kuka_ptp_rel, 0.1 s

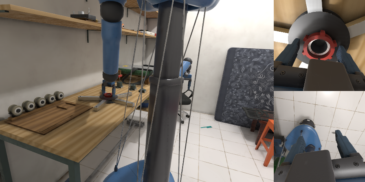R joints 69 -2 115 0 -113 -34, 199 -523 127, 0 0 -100, -57 -82 0, 76. L joints -21 15 80 0 -96 140, 499 52 53, 0 1 -100, 88 47 0, 94. Torso joints 720. Base. Camera -716 576 483, 80 -53 -29, -54 -84 5

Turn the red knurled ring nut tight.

L: PTP_REL {A1 0.00, A2 0.03, A3 -0.10, A4 0.00, A5 0.05, A6 0.01}
L: GRIP(56.4)
